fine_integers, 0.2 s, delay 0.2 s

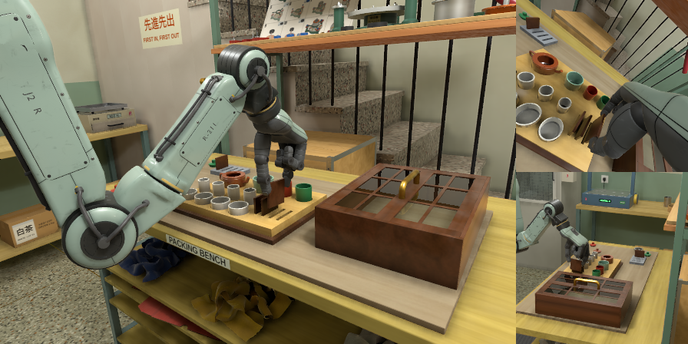R 475 -173 111, -7 2 -100, 98 -17 -7, 32, tips 20 21 148, 20 90 150, 8 54 76, -13 51 67. Base. Camera -151 -499 351, 82 49 -29, 50 -87 -5
47543,-17251,11112,-23585,-19863,688,3194,1959,2092,14842,1990,9024,14996,789,5367,7604,-1338,5131,6730,0,0,0

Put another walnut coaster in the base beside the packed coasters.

47531,-17271,10029,-23620,-19863,709,1703,1953,2966,14740,2042,8167,14892,787,5380,7626,-1340,5134,6722,4,1,-5
